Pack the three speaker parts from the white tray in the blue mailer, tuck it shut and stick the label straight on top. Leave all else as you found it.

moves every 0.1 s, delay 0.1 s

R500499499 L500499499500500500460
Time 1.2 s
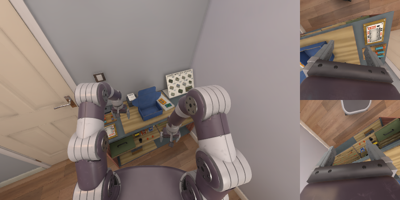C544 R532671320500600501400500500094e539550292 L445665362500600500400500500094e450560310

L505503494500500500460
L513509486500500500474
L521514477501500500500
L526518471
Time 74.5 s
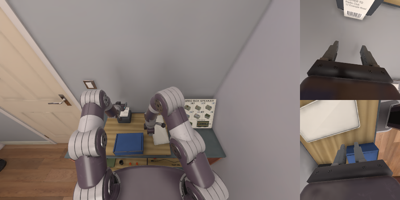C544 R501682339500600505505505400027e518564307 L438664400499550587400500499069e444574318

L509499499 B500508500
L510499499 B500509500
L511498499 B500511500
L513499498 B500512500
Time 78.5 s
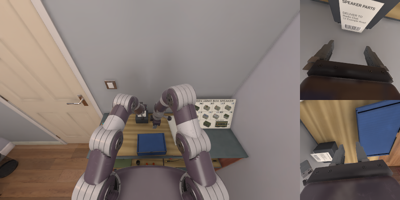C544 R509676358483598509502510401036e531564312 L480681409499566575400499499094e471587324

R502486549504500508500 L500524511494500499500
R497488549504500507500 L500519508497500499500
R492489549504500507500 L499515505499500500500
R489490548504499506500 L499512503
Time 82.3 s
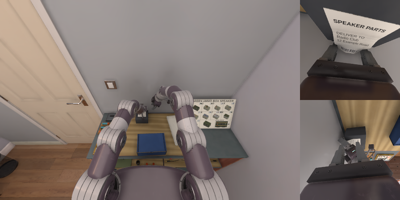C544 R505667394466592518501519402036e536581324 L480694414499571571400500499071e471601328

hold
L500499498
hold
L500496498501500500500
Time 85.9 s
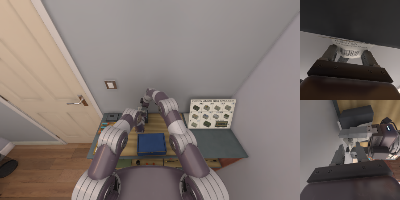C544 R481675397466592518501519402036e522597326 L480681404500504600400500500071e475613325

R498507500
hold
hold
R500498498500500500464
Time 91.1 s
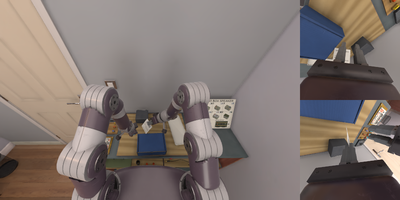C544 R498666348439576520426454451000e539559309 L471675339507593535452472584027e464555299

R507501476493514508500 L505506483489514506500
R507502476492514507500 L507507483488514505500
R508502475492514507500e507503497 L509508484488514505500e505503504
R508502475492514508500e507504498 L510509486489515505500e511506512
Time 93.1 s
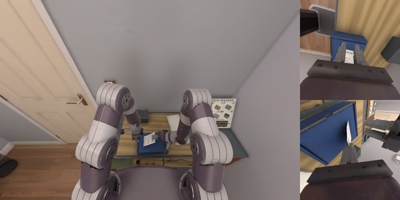C544 R507678328432566531429429496000e548572315 L478681327500600500495500600027e471558305

R508513499500500501500
R507513499500500501500
R506512499e508514501 Le500500501
R505512499e506513498 L501500499e500500502
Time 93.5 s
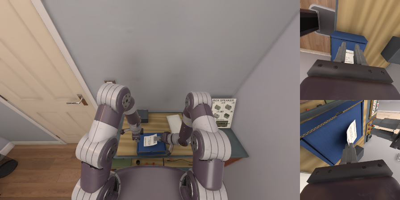C544 R511684328431565531431428496000e553579318 L478681326500600500495500600027e471558305

R503512499500500500500 L511505499
R501510499 L522510499
R501506499 L528514499
L528515499
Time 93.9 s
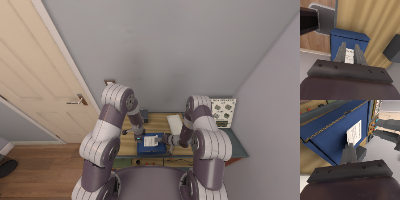C544 R512689328431565531431428496000e554583319 L484684327499600500495500600027e478561307

L520514499
L511514499
L505514499
L502513499
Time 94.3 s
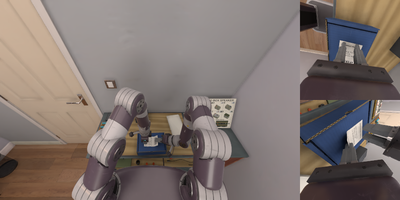C544 R512689328431565531431428496000e554583319 L492691327499600500495500600027e484568309

Re500499496 L501507499e502506505
hold
hold
hold
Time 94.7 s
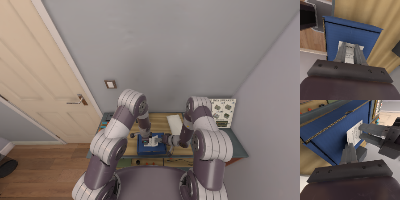C544 R512689329431565531431428496000e554583318 L492693327500600500495500600027e484569310

R500497499500500500514
R500495499
R501495499
R503495499
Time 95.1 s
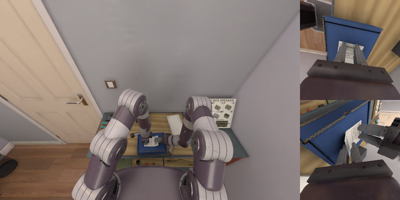C544 R512688329431565531431428496014e554582318 L493693327500600501495499600027e485569310

R508493500
R514490501500500500526 L500502499
R517487501 L501497499
R519487500500500499500 L504492499
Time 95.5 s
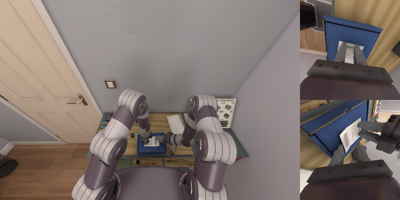C544 R518684329431565531431428496040e559578315 L492693327500600500495500600027e484568310

R525486500500500496500 L512491499
R532485500500500494500 L518493498
R537484501501500492500 L515500499
R539484501501499491500 L509506500
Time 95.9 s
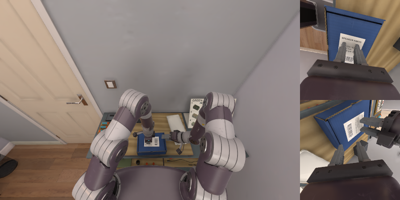C544 R531678329436570532425434496040e567568308 L498691327499600500495500600027e487567308

R533486502500499492500 L504508500
R524490501500500494500 L500507500
R513495500500500496500 L498505499
R503498500 L498502499
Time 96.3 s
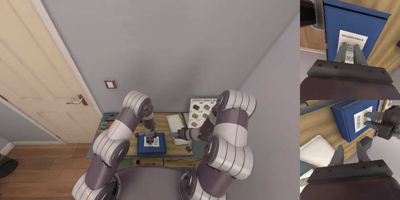C544 R543674330443576532419441495040e571562302 L500693328500600500495500600027e488570309

R499499501 L499497499
L502492499
L510491499
L517493499
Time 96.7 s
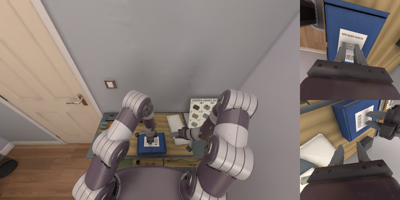C544 R543673330443576531419441496040e571561301 L502691327500600500495500600027e489568306

L516500499
L509506499
L503508500
L500508500
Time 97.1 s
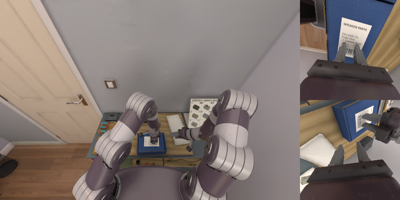C544 R543673330443576531419441496040e571562301 L507693328499600500495500600027e492570307

hold
hold
L499497499
L502492499
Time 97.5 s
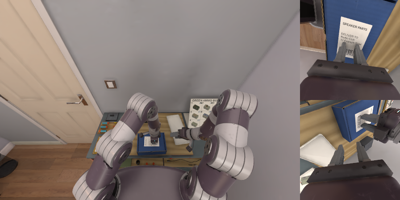C544 R543674330443576531419441496040e571562302 L507693328500600500495500600027e492570307

L511487499
L518487499
L515498499
L509511499
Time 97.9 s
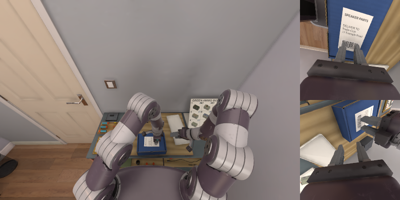C544 R543673330443576531419441495040e571562302 L513689328499600500495500600027e495569304

L504513500
L500510500
hold
hold
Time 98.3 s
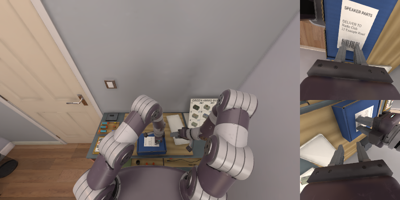C544 R543673330443576531419441495040e571562302 L514693328500600500495500600027e496572305

L498503499
hold
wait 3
R497499500
hold
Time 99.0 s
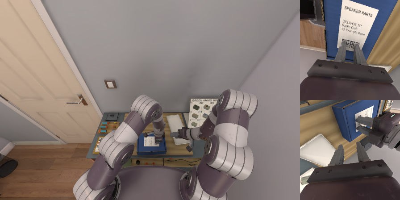C544 R542673330443576531419441495040e571562302 L514693328500600501495499600027e496572306

hold
hold
L497490498
L494477498499500500533
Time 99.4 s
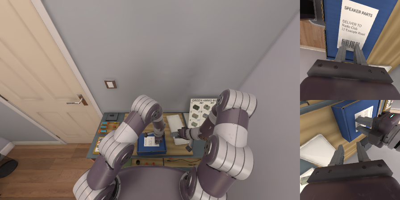C544 R542673330443576531419441496040e571562302 L514692328500600500495500600027e496571305

L483470499
L469471498
L459476497500500500500
L455481497
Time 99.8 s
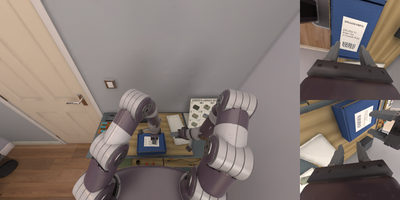C544 R542673330443576531419441495040e571561302 L502680327500600500495500600060e485560301

L454483498
L454483497
L454483497
L455484497
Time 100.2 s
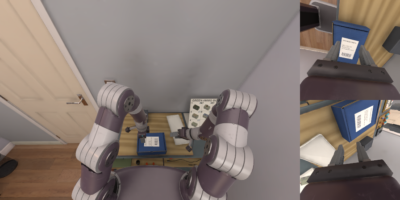C544 R542673330443576531419441495040e571562302 L483673326501600500495500600060e472552298

L462487497
L471490498
L484494499
L494498499
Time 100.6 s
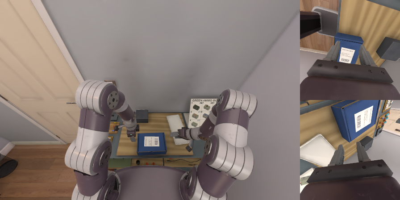C544 R542673330443576531419441495040e571562302 L471668326501600500495500600060e464548296

hold
hold
hold
hold
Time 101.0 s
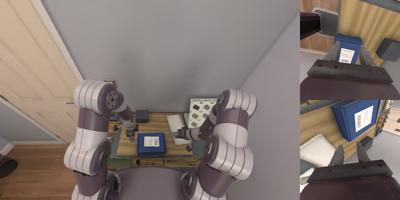C544 R542673330443576531419441496040e571562302 L471668326500600500495500600060e464548296

hold
hold
hold
hold
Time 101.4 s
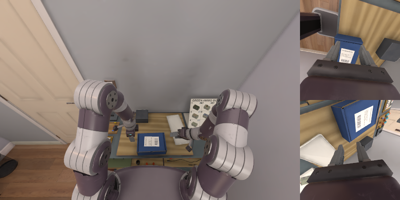C544 R542673330443576531419441496040e571562302 L471668326500600500495500600060e464548296

hold
hold
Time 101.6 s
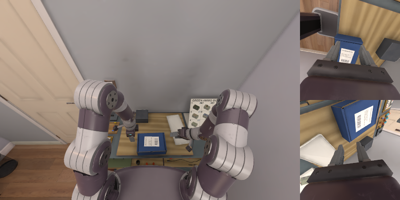C544 R542673330443576531419441496040e571562302 L471668326500600500495500600060e464548296

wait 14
L500499499
done
